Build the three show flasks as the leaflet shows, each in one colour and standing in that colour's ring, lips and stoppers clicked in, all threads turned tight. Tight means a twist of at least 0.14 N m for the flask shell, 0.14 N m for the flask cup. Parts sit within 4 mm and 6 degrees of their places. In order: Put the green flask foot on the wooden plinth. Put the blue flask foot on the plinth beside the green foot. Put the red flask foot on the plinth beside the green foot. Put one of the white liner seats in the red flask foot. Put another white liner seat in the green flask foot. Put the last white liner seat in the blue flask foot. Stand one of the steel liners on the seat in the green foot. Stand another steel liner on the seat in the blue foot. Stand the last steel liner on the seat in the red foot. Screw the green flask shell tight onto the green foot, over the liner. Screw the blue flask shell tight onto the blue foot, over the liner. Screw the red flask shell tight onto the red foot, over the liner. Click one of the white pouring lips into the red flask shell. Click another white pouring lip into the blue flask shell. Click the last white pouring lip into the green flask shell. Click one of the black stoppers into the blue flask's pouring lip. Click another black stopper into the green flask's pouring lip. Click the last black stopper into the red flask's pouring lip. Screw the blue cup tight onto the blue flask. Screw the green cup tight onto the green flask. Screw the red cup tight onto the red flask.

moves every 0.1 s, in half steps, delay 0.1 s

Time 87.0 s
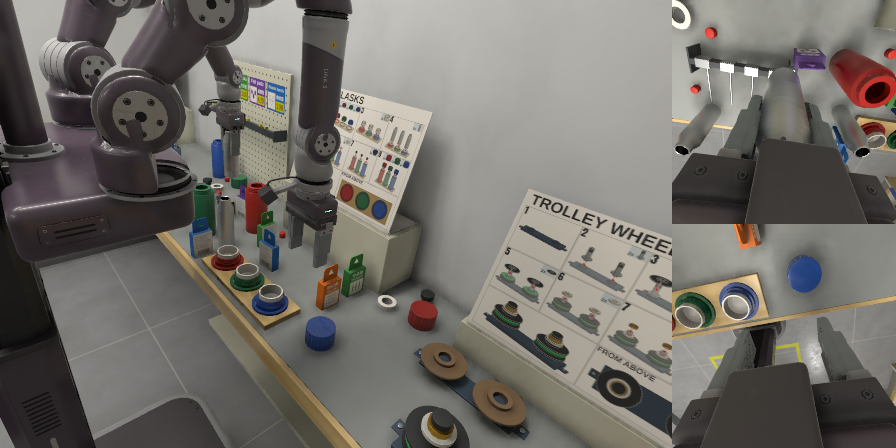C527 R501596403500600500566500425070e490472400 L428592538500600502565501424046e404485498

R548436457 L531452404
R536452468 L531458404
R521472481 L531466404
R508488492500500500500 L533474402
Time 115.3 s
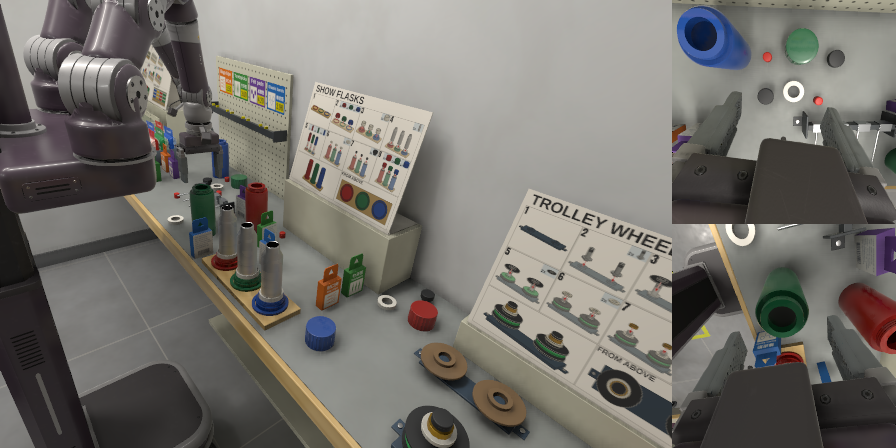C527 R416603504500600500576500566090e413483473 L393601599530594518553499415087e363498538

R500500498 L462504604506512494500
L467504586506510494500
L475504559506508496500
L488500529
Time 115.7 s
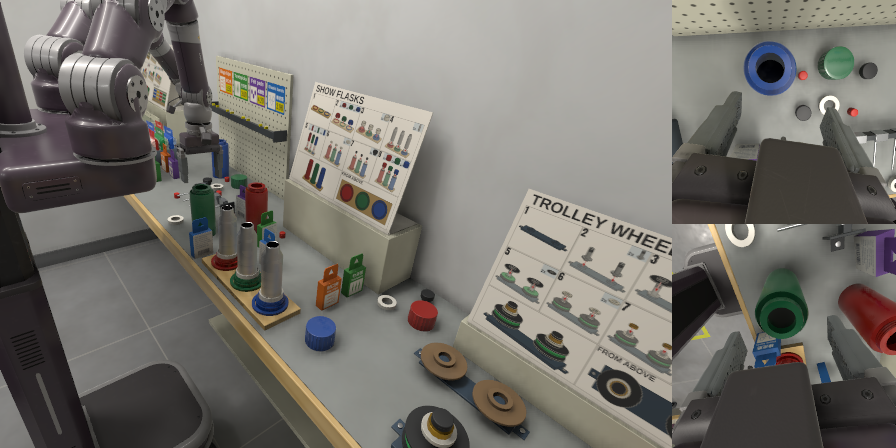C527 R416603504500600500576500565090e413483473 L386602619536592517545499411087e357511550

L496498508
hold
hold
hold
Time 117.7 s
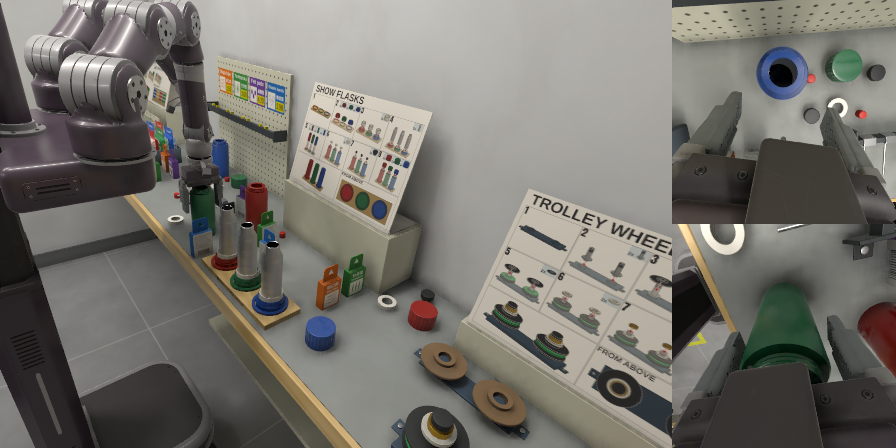C527 R414627504500600500576500565090e413503484 L385602622536591518545500410087e355514552

R500498498500500500467
hold
hold
hold
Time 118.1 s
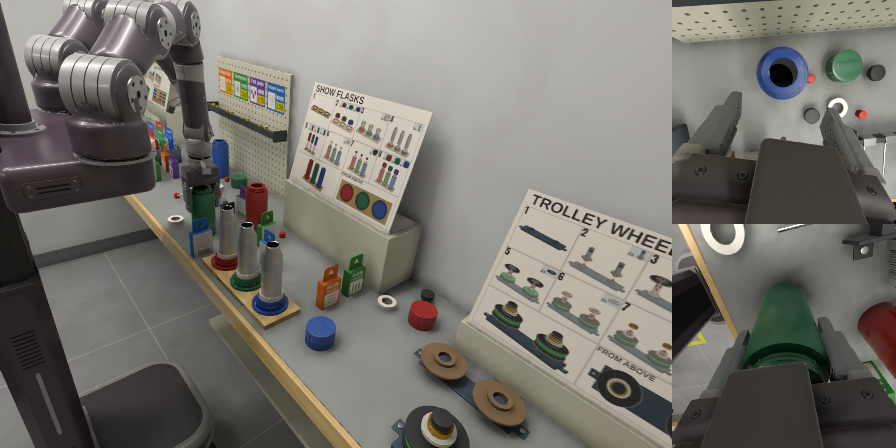C527 R414627504500600500576500565071e413503484 L385602622536591518545500410087e355514552

R502482496
R504454494500498500500
R507426488500494500500
R517406473500490500500
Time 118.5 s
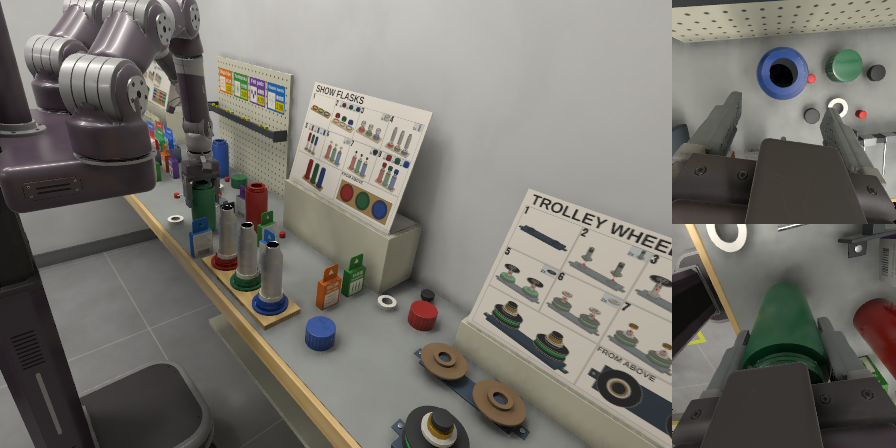C527 R415621504500600500575500566071e413499482 L385602622536591518545500410087e355514552

R526398461500486500500
R535400450498482500500
R541408442498480500500
R545412437498478500500
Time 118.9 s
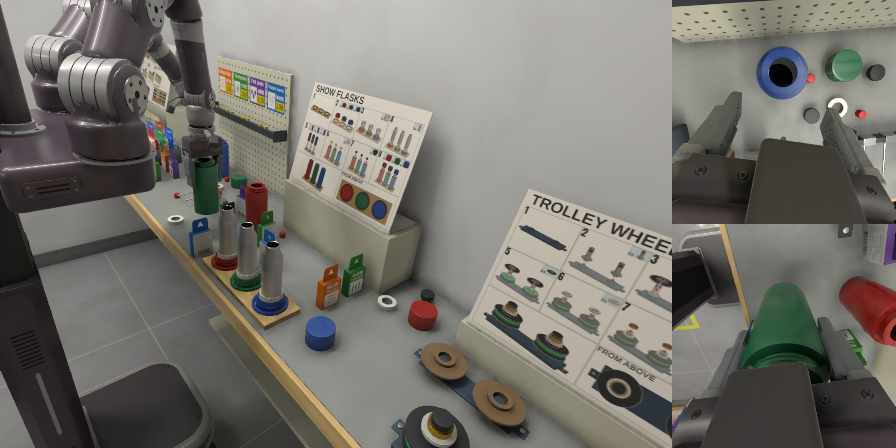C527 R421601496500600501567499574071e417481471 L385602621536591518545500410087e355514552

R547416435498476500500
R548420431498474500500
R552426427498472498500
R556432423498470498500
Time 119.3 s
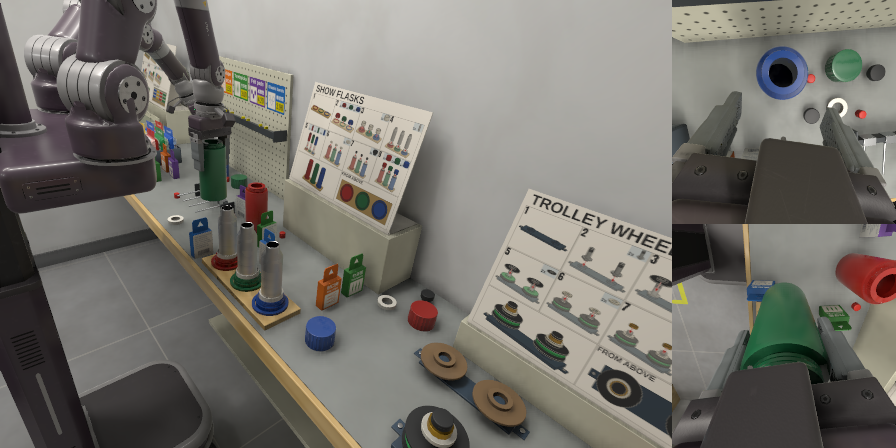C527 R431584482499600501553499585071e421466453 L385602622536591518545500410087e355514552

R560446421498470500500
R560460419498470500500
R560478417498468498500
R560492417498468498500
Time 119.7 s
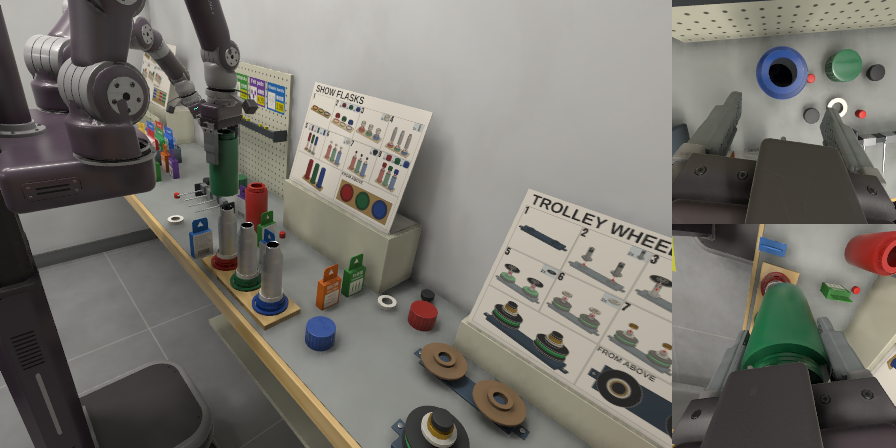C527 R443574466499600501533499594071e424458436 L385602621536591518545500410087e355514552

R561506413498468498500
R565514410500466498500e530510468
R560518417500468498500
R546514431498474498500
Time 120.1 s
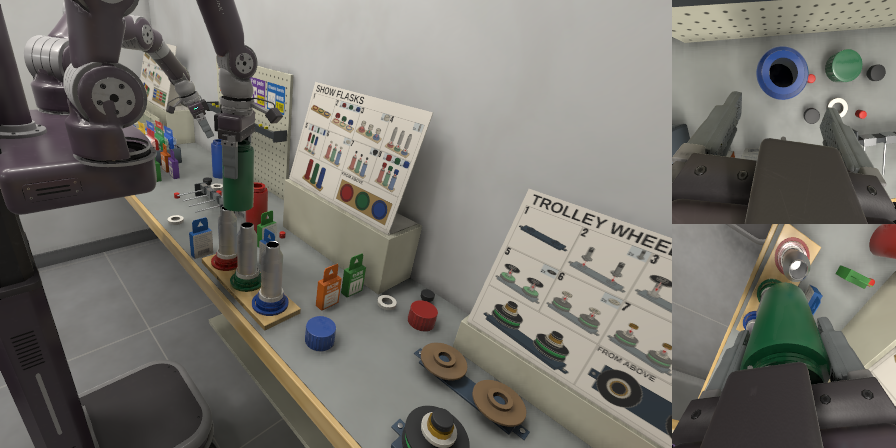C527 R456576449499600502510499600071e429457428 L385602622536591518545500410087e355514552

R532508454498484498500 L500496498
hold
hold
R500500498
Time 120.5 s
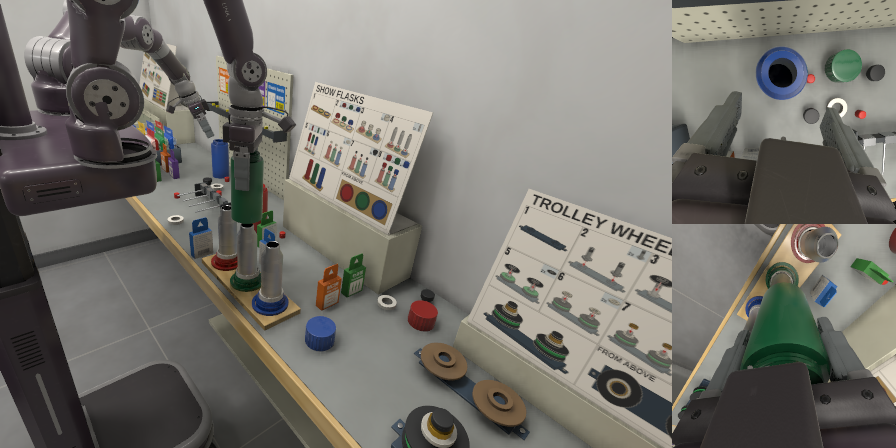C527 R462577441500600501500499600071e433459425 L385602621536591518545500410087e355514552

R500500496500498500500
hold
hold
R502520494e533504516
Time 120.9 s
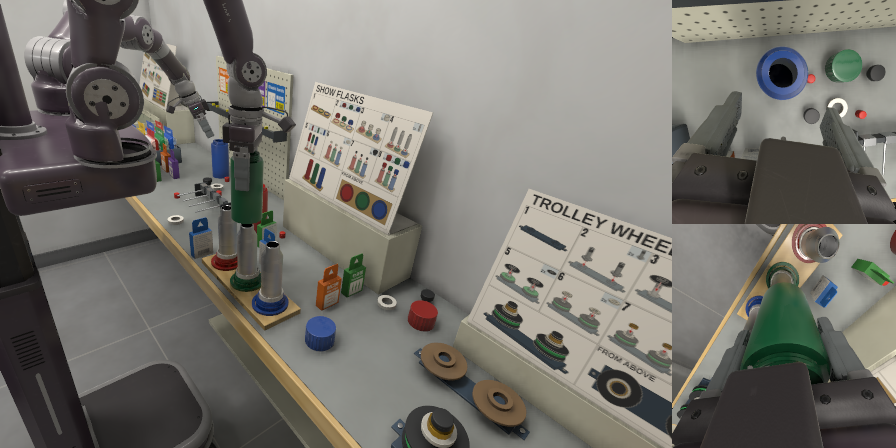C527 R462578441500600500499500600071e434459425 L385602622536591518545500410087e355514552

R502542492
R504562492
R502574494
R500578496
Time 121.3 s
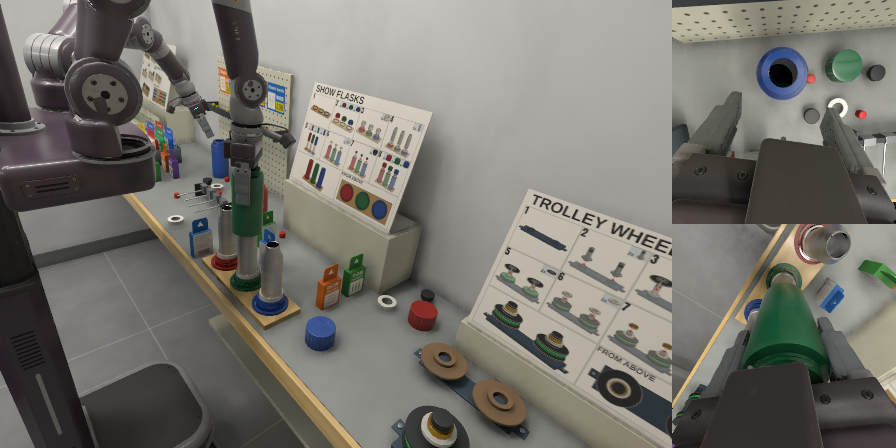C527 R462588441499600500499500600071e443463429 L385602622536591518545500410087e355514552

R498580496500500498500
R498580496e564572537
R498580496e562576535
R500570498e552570527
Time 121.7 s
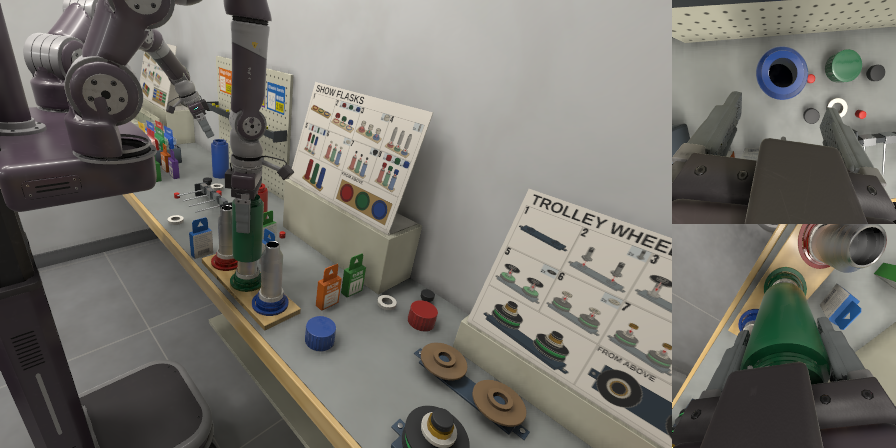C527 R462605440500600500499500600071e456476437 L385602622536591518545500411087e355514552

R500556498
R500540496
R498528496
R498514498
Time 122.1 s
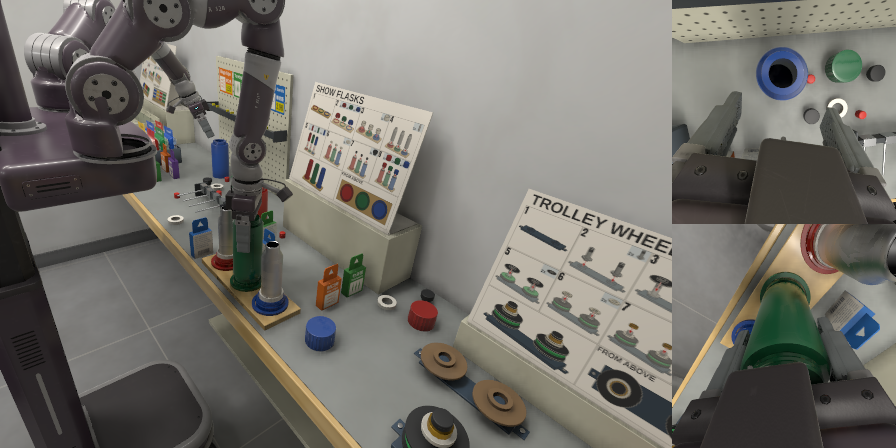C527 R462616440500600500499500600071e465489441 L385602622536591518545500410087e355514552

R498504496
hold
hold
R500504496500508502500
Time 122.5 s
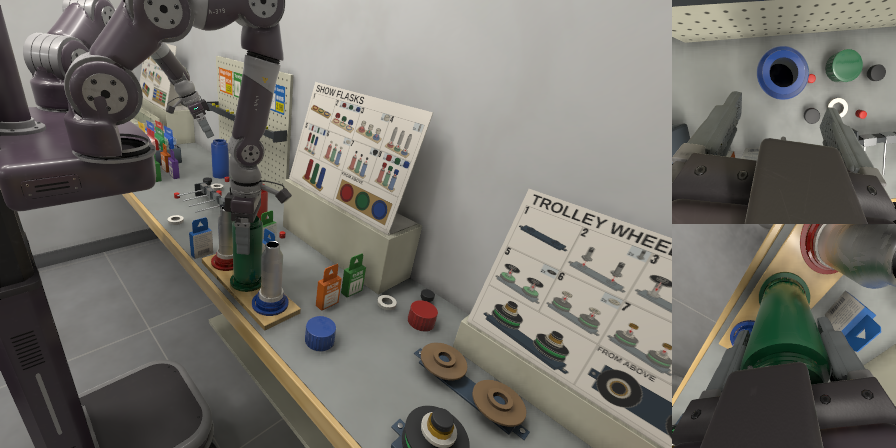C527 R462617441501600500499500600071e465490442 L385602622536591518545500410087e355514552

R500504496500544502500
R500506496500584502500
R500506496500606500500
R500506496498610500500
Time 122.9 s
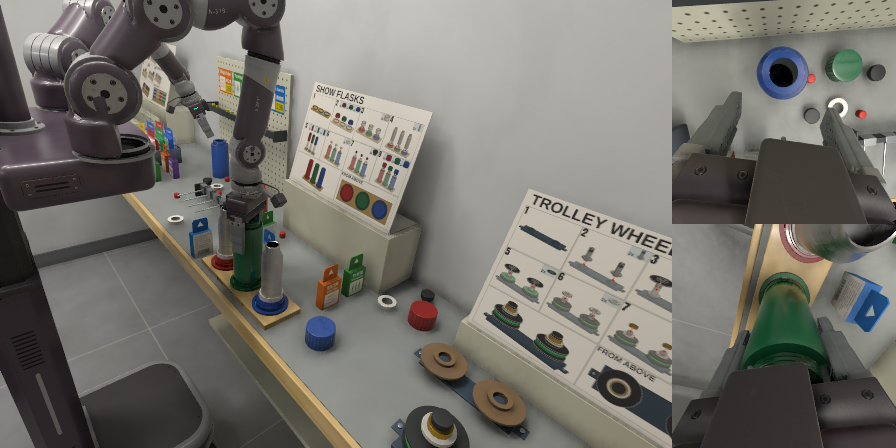C527 R462617441500600501539499592071e465490442 L385602622536591518545500410087e355514552

R500506496500610500500
R500506496500610500500
R500506496500610502500
R500508496500610502500
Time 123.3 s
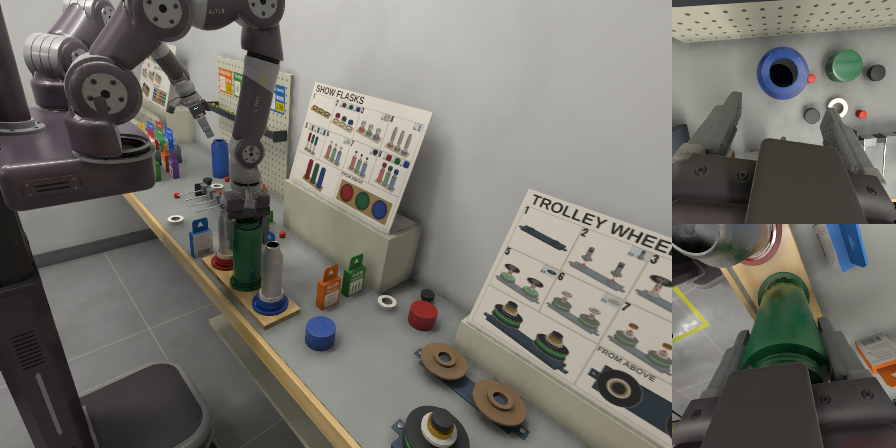C527 R462617441501600500593499537071e465490442 L385602622536591518545500410087e355514552

R500506494500610500500
R500506494500610500500
R500506496500610500500
R500508496500610500500
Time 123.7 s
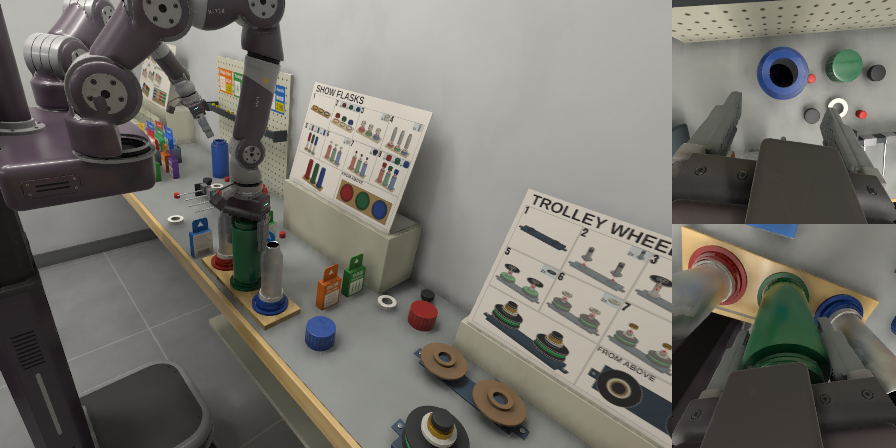C527 R462617441500600501592500460071e465491441 L385602622536591518545500410087e355514552

R500506496498610500500
R500506494498610498500
R500506494498610498500
R500506494498610498500
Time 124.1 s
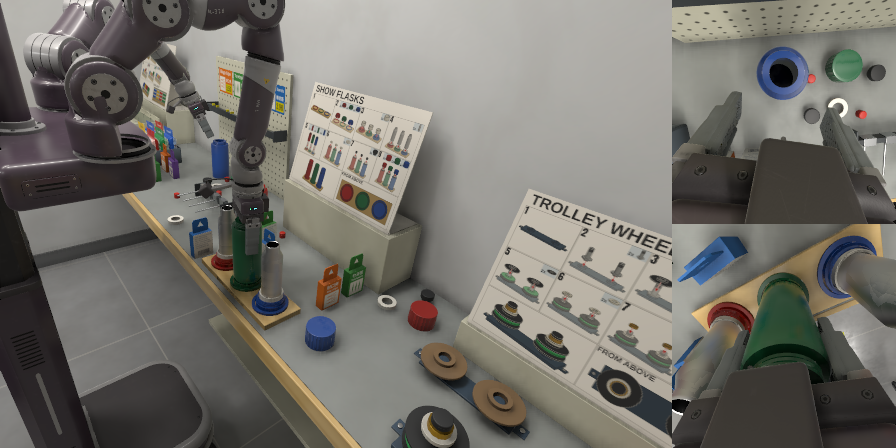C527 R462617441500600501536501407071e465491441 L385602622536591518545500410087e355514552

R498506494498608498500
R498506494498610498500
R498508494496610498500
R498506496496610498500
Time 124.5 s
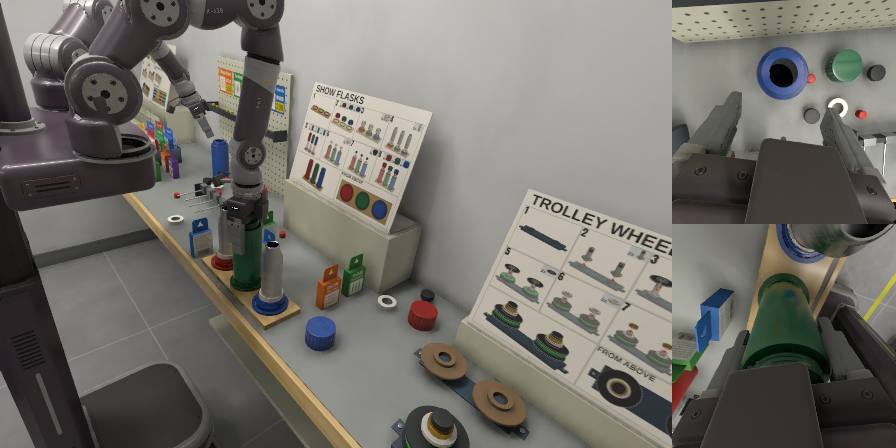C527 R462618441500600501459501409070e465491441 L385602622536591518545500410087e355514552

R498506494496610500500
R498506494498610500500
R498508494498610500500
R498508496496610500500
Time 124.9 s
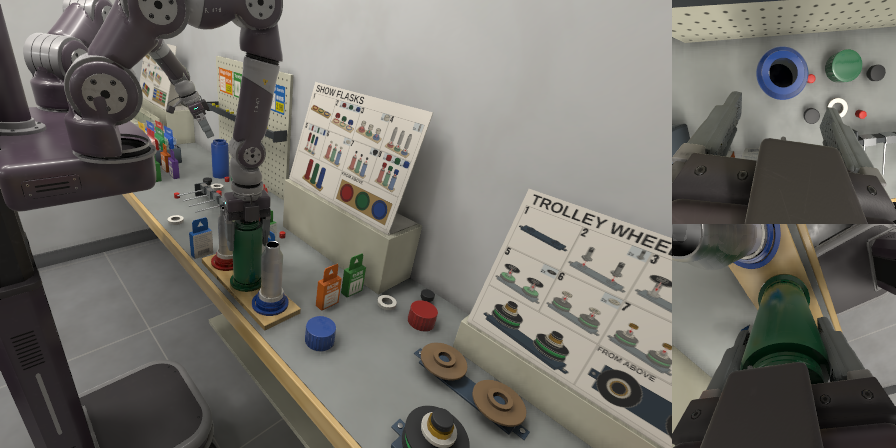C527 R462618441501600501406501465070e464491441 L385602622536591518545500410087e355514552

R498508496498610500500
R498506496498610500500
R498506496498610500500
R498508496498602500500
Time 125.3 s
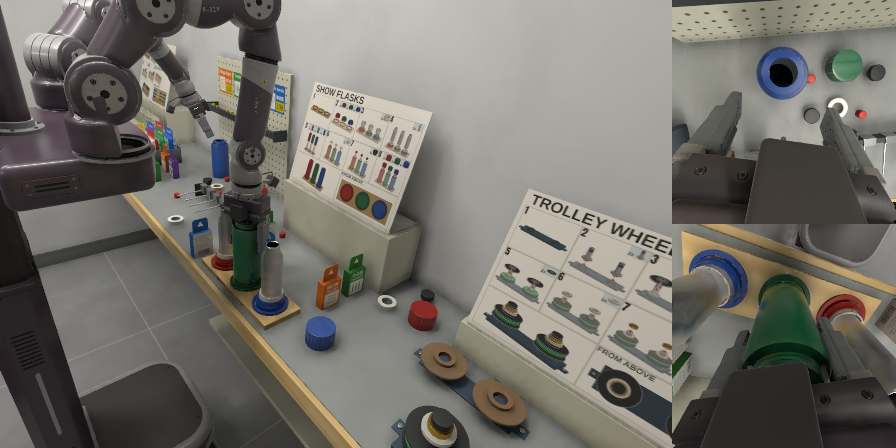C527 R462618441500600501410500543070e464491441 L385602622536591518545500410087e355514552

R498506496498566500500
hold
hold
hold
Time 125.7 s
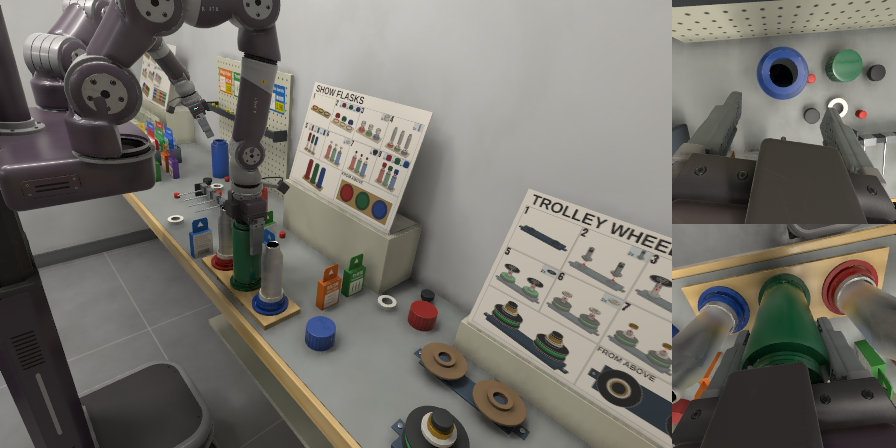C527 R462618441501600500432500574070e463491441 L385602622536591518545500410087e355514552

R500500496500500500514
R500500496498494500500
R500500496498456500500
R498498498500412500500
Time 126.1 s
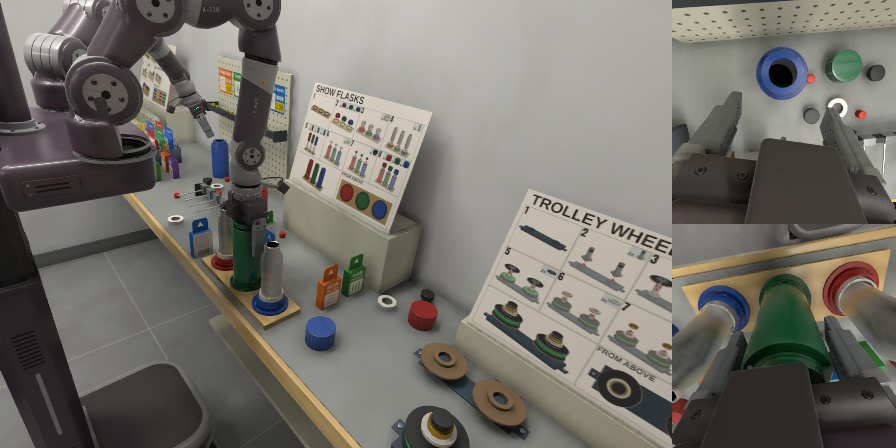C527 R462618440500600500429500570084e463491441 L385602622536591518545500410087e355514552

R498498498500390500500
R500498498500386500500
R500500498500386500500
R500500498500386500500
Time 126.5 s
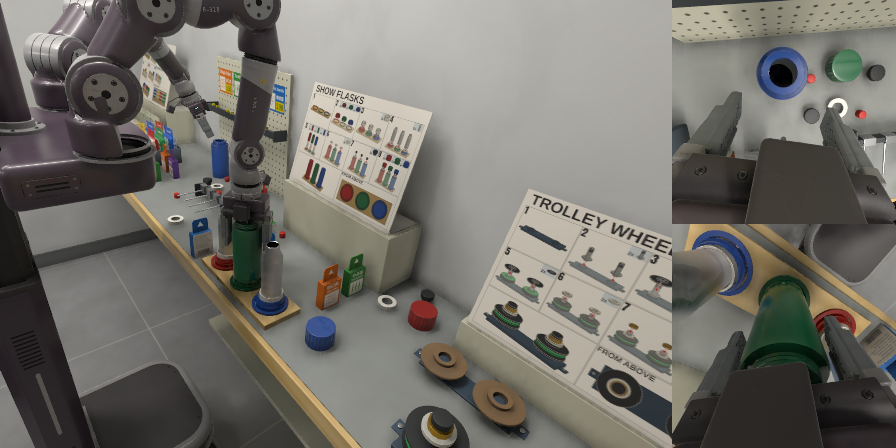C527 R462618440501600500400501500084e463491441 L385602622536591518545500410087e355514552

R500500496500386500500
R500500496500386500500
R500500498500386500500
R500498498500386500500
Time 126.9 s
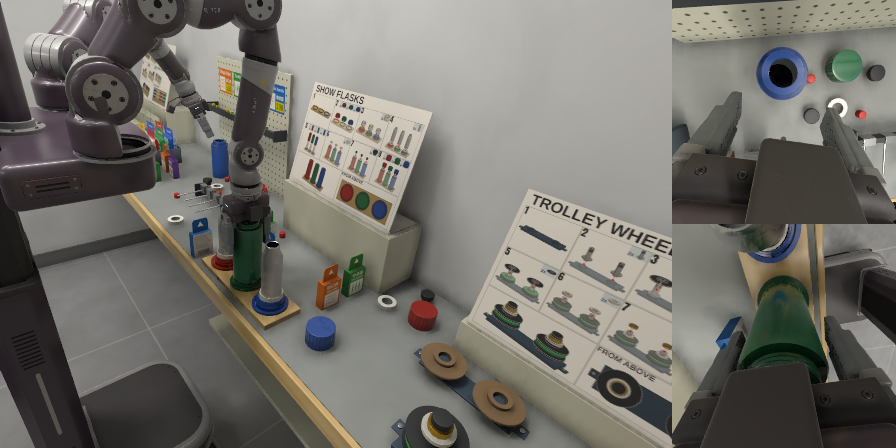C527 R462618440502600500433501426084e464491441 L385602622536591518545500410087e355514552

R500498498500386502500
R500500498500386502500
R500500498500386500500
R500500498500386500500
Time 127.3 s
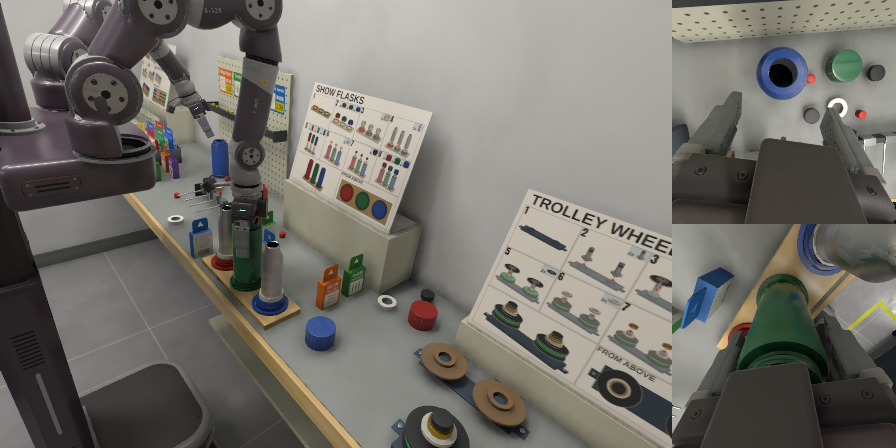C527 R462618440501600501510500401084e464491441 L385602622536591518545500410087e355514552

R500498498500386500500
R500498498500386500500
R500500498502388500500
R498500498502388500500
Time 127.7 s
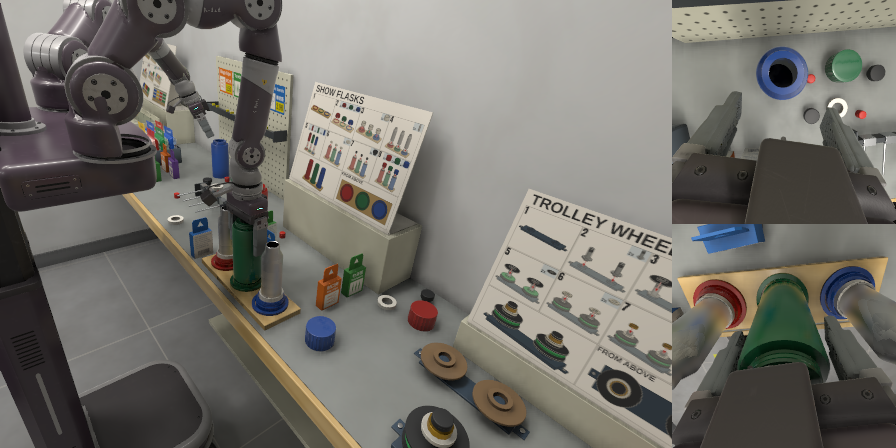C527 R462618441501600501580500441084e464491441 L385602622536591518545500410087e355514552

R498500496500386500500
R500498498500386500500
R500498498500386500500
R500498498500386500500e498500500
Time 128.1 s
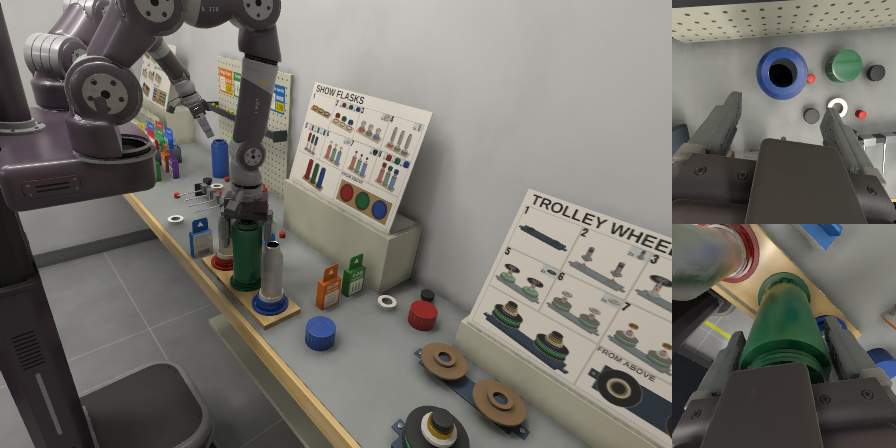C527 R462618440500600501598500519084e463491440 L385602622536591518545500410087e355514552

R498500498500386500500
R500500498502388500500
R500500496502386500500
R500498496500386498500e496500500 Le500504500
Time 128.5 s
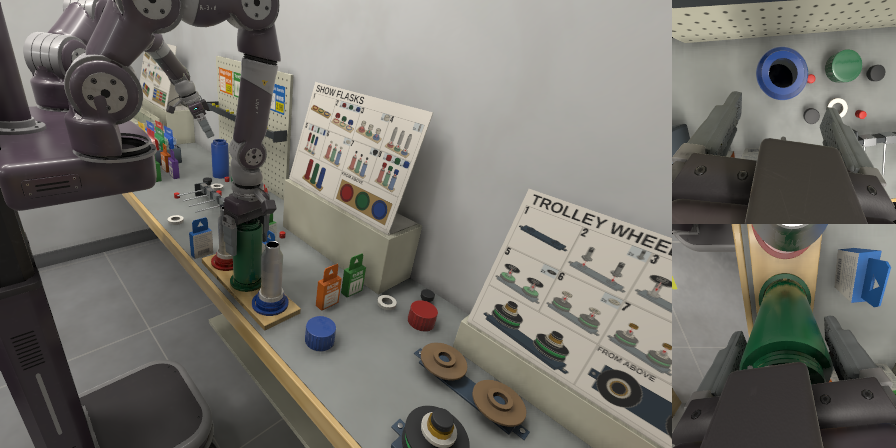C527 R462618441499600501552500585084e463491440 L385602622536591518545500410087e355514552

R498498498500386498500
R500498498500394500500
R500500498500432500500
hold
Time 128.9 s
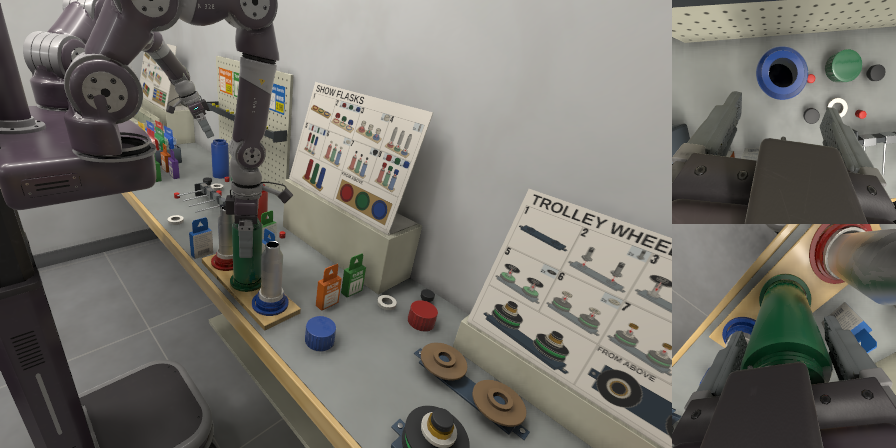C527 R462618440500600500477500597084e462491440 L385602622536591518545500410087e355514552

hold
hold
hold
R500498498500508500473
R500498498500546500500
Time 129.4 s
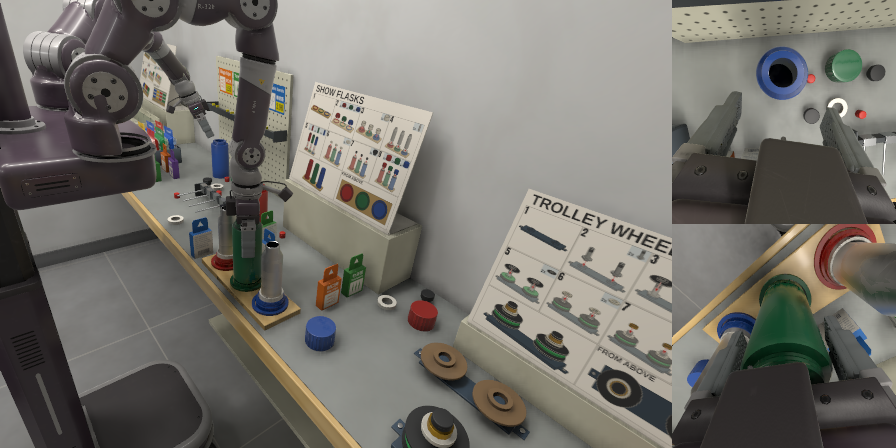C527 R462618440500600500473500596084e462491440 L385602622536591518545500410087e355514552

R500500498500588500500
R500500496500610500500
R500502496500614500500
R500506496500614500500
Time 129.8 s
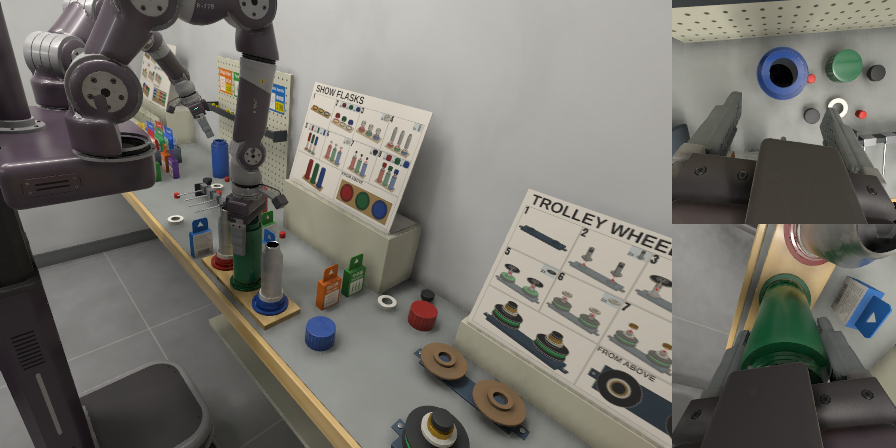C527 R462618441500600500535500594070e462491440 L385602622536591518545500410087e355514552

R500508496500614498500
R500508496498614498500
R502508496498614500500
R500508496498614500500
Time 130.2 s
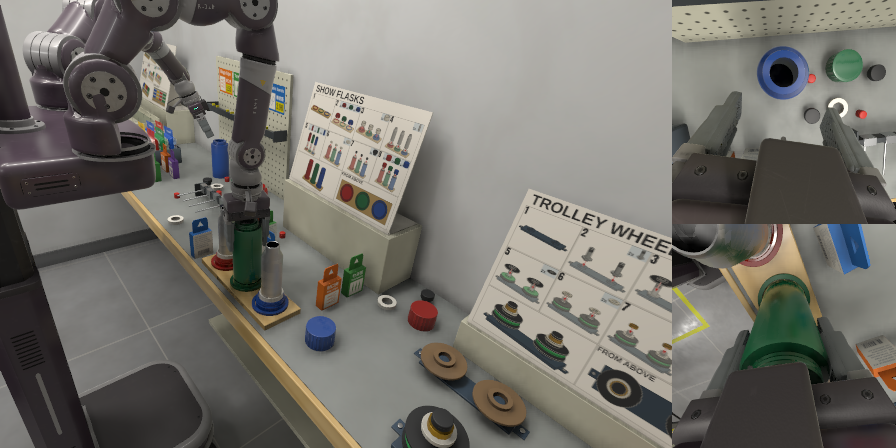C527 R462618441500600501593499538070e462491440 L385602622536591518545500411087e355514552

R500506494498616500500
R500506494498614500500
R500508494498614500500
R500508496498614500500
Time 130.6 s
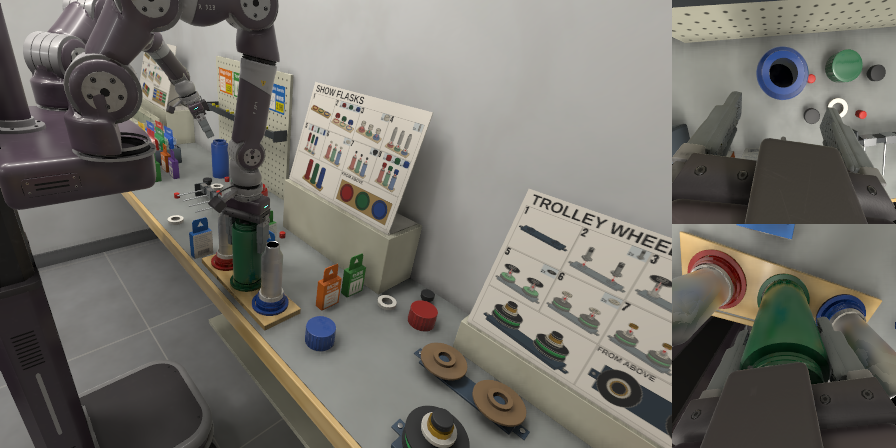C527 R462618441501600501590500457070e463492440 L385602622536591518545500410087e355514552

R500508494498614500500
R500508494498614500500
R498506494498614500500
R498508494498614500500
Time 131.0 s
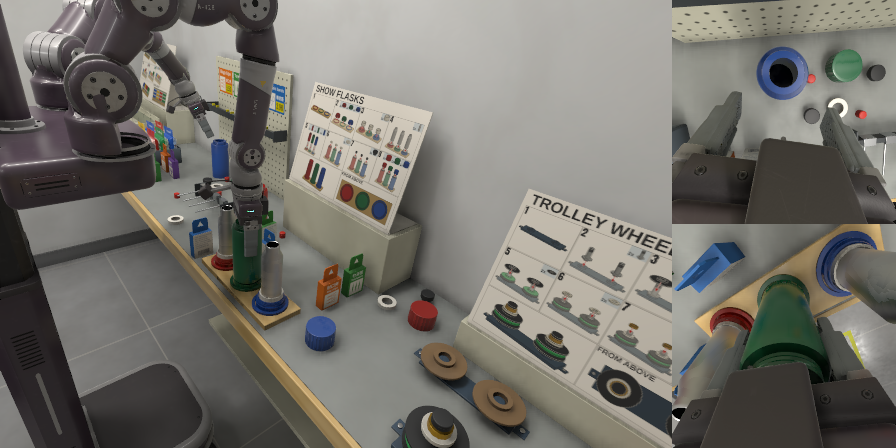C527 R462619441501600501529501404070e462492440 L385602622536591518545500410087e355514552

R498508494498616500500
R498508494498616500500
R498508496498614500500
R498508496498614500500
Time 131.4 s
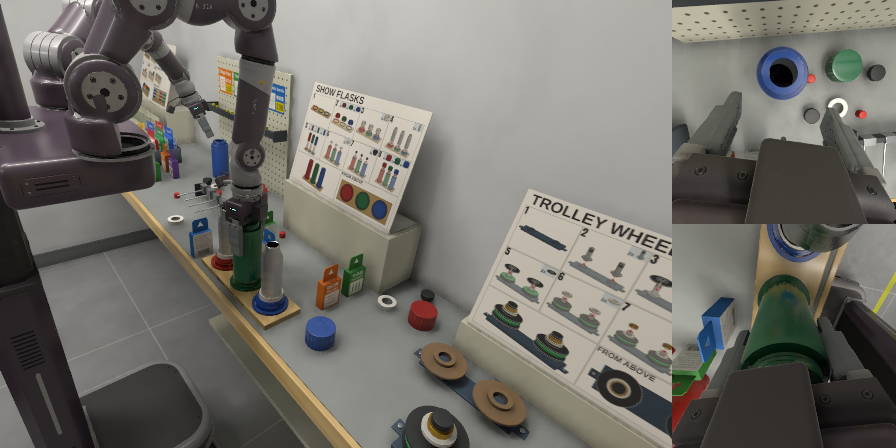C527 R462619441501600501448501415070e462492439 L385602622536591518545500410087e355514552

R498508496498614500500
R498508496498614500500
R498508496498614500500
R498508496498614500500
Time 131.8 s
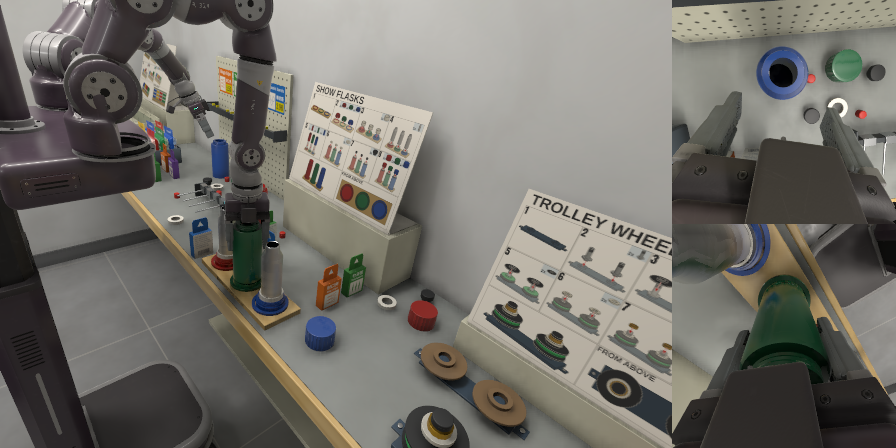C527 R462619441501600500402501481070e460492439 L385602622536591518545500410087e355514552

R498508496498614500500
R498508496498614500500
R498508496500606500500
R486516501502562494500
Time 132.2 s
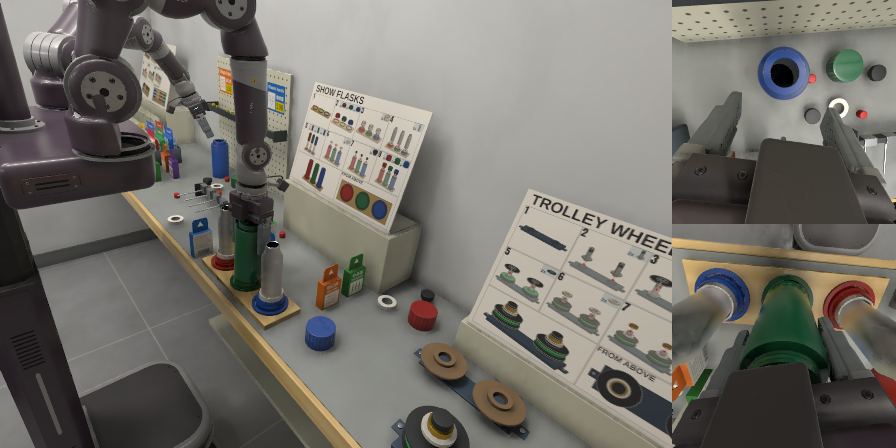C527 R465617441499600499421500562073e454492434 L384602622536591518545500410087e355514552

hold
R475522481494504496500
hold
hold
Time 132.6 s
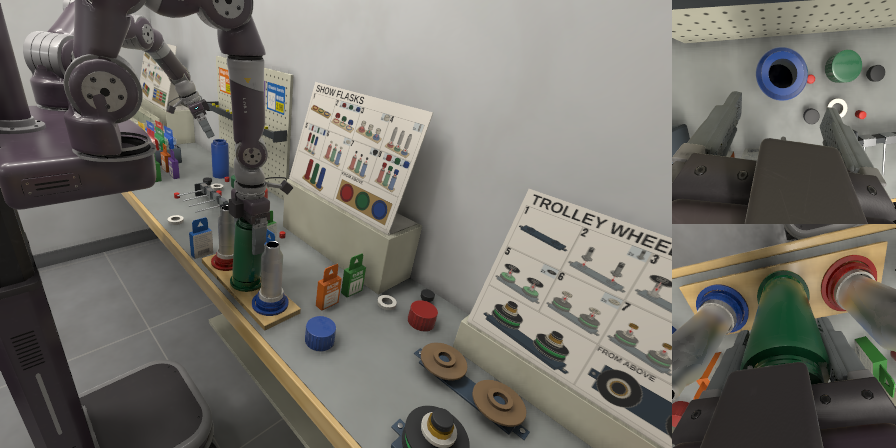C527 R463618441499600501434499575071e452492434 L385602622536591518545500410087e356514552

R494500492500500500500
R489500489498498500500
R485498489
R485496489
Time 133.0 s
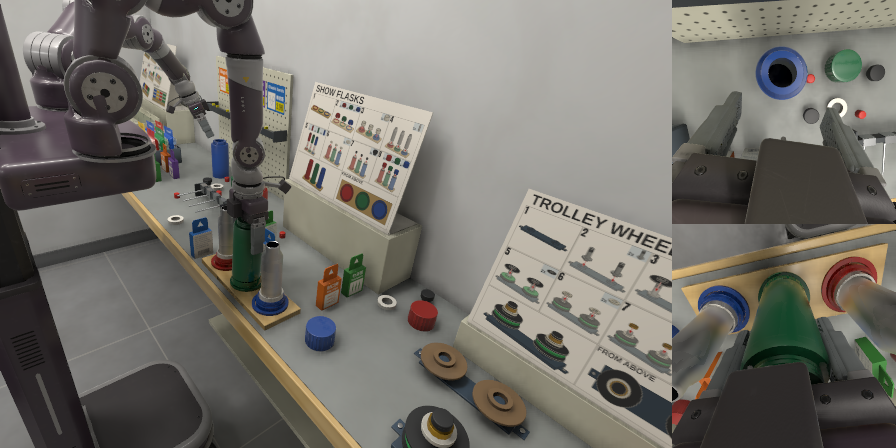C527 R463617440500600501433500575071e452491434 L385602621536591518545500410087e355514552

hold
hold
hold
hold
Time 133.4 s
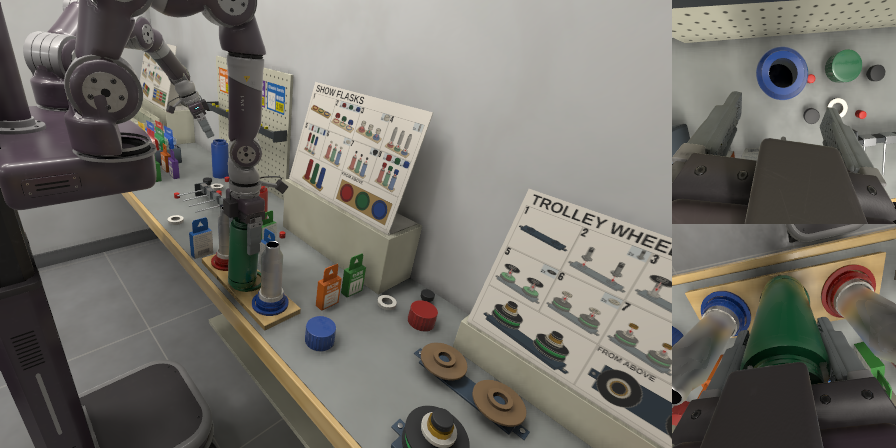C527 R461617440500600500433500574071e454491435 L385602622536591518545500410087e355514552

R502496500502500496500
R506494504504500494500
R506494504506500494500
R506498504506500496500
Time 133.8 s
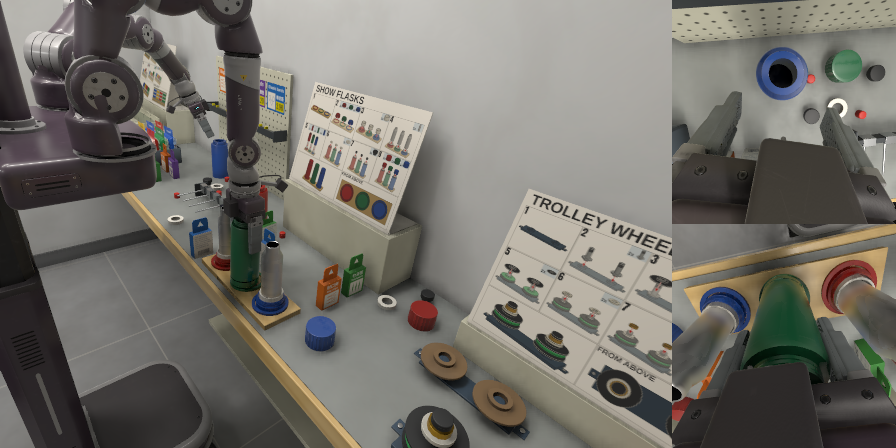C527 R462617440502600501433501574071e452491434 L385602622536591518545500410087e355514552

R504500502504500496500
hold
R502502498
R500506498
